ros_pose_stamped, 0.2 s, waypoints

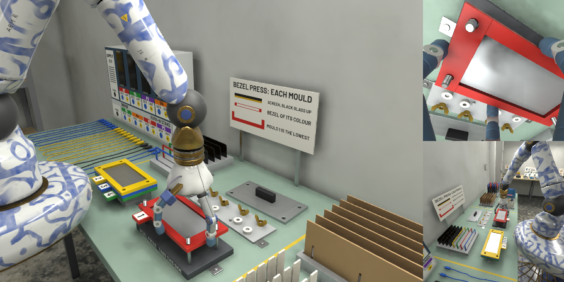R 372 -225 68, 0 1 -100, -9 100 1, 112, tips 0 -62 148, 57 31 147, -57 31 147. Base. Camera 96 -732 473, 51 78 -35, 83 -55 -2
pose: {position: {x: 0.3721, y: -0.2247, z: 0.0682}, orientation: {x: -0.043, y: 0.999, z: 0.007, w: 0.001}}
gripper: {position: 0.1121}
thumb: {thumb_x: 0.0000, thumb_y: -0.0624, thumb_z: 0.1482}
index: {index_x: 0.0569, index_y: 0.0311, index_z: 0.1471}
middle: {middle_x: -0.0569, middle_y: 0.0311, middle_z: 0.1470}
base: {forward: 0.0000, left: 0.0000, turn_left: 0.000}

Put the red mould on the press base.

pose: {position: {x: 0.3722, y: -0.2246, z: 0.0459}, orientation: {x: -0.043, y: 0.999, z: 0.009, w: 0.001}}
gripper: {position: 0.0973}
thumb: {thumb_x: 0.0000, thumb_y: -0.0516, thumb_z: 0.1489}
index: {index_x: 0.0281, index_y: 0.0228, index_z: 0.1461}
middle: {middle_x: -0.0288, middle_y: 0.0219, middle_z: 0.1461}
base: {forward: -0.0001, left: 0.0000, turn_left: 0.000}
